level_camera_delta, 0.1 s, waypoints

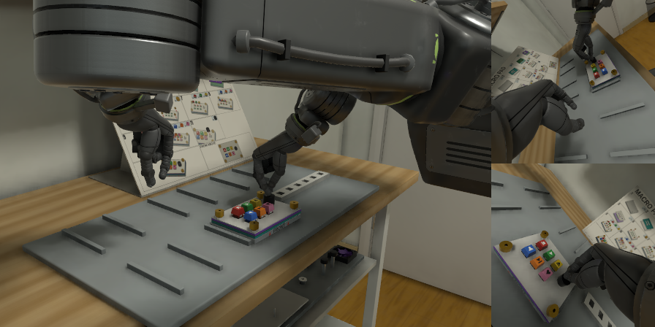R 50 296 790, 0 100 0, -92 0 39, 0, tips 12 41 102, 19 38 104, 5 40 104, -8 36 48, -18 35 43. L -125 221 638, 0 100 0, -32 0 -95, 11, tips 12 -23 104, 12 -56 105, 6 -36 62, -8 -33 56, -18 -33 50. Base. Camera 361, 1 30 95, 100 -3 0

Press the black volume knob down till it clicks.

R501500500t501507494i502503501m498503499r499500500l500500501 L500500500500500500511t500510500i500490500m500500499l500501499 B500500500
